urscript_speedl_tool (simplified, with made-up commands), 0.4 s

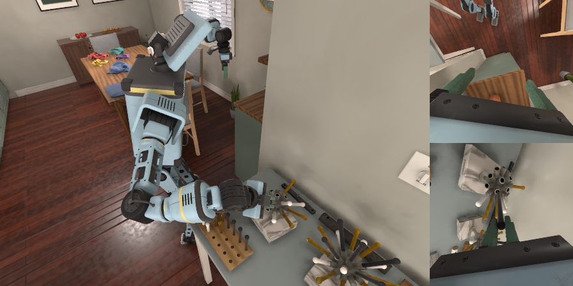R 154 653 453, 64 69 34, 20 -58 79, 16. L 29 525 1298, 0 100 0, -8 0 100, 110. Base. Camera 1742, -4 64 77, 100 6 0

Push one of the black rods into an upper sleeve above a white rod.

right: speedl(in_tool([0.010, 0.000, 0.028, 0.00, 0.00, 0.00]), a=5)
right: rq_move(255)
left: speedl(in_tool([0.000, 0.000, 0.000, 0.00, 0.00, 0.00]), a=5)
left: rq_move(0)
set_base([0.000, 0.000, -0.002])
